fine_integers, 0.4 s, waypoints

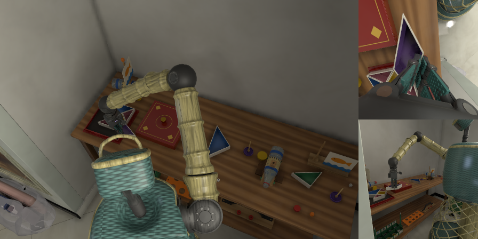R 651 188 857, -1 -2 -100, -56 83 -1, 3. Camera -337 -193 2309, 57 3 -82, -6 -100 -8
65051,18776,85668,9130,-29952,202,292

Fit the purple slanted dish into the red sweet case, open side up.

70778,33824,83993,16059,-27079,156,2
